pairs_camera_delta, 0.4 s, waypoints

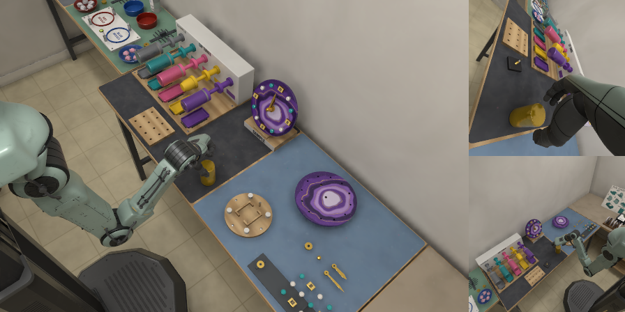R -99 22 1300, 33 53 78, -4 -82 57, 70, tips 20 11 148, 31 100 150, 8 101 149, -13 48 80. Base. Camera 1210, 1 -57 -82

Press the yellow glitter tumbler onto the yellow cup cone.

position x=-1 y=+27 z=+40 grip=-1 thumb thumb_x=-1 thumb_y=+0 thumb_z=+0 index index_x=+0 index_y=+0 index_z=+0 middle middle_x=+0 middle_y=+0 middle_z=+0 ring ring_x=+0 ring_y=+0 ring_z=+0 | base forward=+0 left=+0 turn_left=+0.0
